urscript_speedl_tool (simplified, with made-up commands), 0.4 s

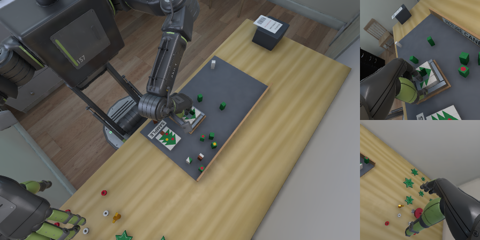R -267 398 -16, 0 100 0, 77 0 -64, 96, tips 15 -12 123, 21 106 124, 4 106 125, -13 107 122, -28 104 102. L -10 609 281, -1 100 -4, -64 -4 -77, 10, tips 16 -29 124, 16 -65 126, 7 -43 70, -10 -41 62, -21 -40 56. Base. Camera 672, -4 92 40, 100 4 0

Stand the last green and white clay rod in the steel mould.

right: speedl(in_tool([0.000, 0.000, 0.000, 0.00, 0.00, 0.00]), a=5)
right: rq_move(0)
right: set_thumb([0.000, 0.000, 0.000])
right: set_index([0.000, 0.000, 0.000])
right: set_middle([0.000, 0.000, 0.000])
right: set_ring([0.000, 0.000, 0.000])
right: set_little([0.000, 0.000, 0.000])
left: speedl(in_tool([0.044, 0.042, -0.045, 0.01, -0.02, 0.56]), a=5)
left: rq_move(228)
left: set_thumb([0.000, 0.000, 0.000])
left: set_index([0.000, 0.000, 0.000])
left: set_middle([-0.002, 0.001, 0.005])
left: set_ring([0.000, 0.000, 0.007])
left: set_little([0.000, 0.002, 0.003])
set_base([0.000, 0.000, 0.000])
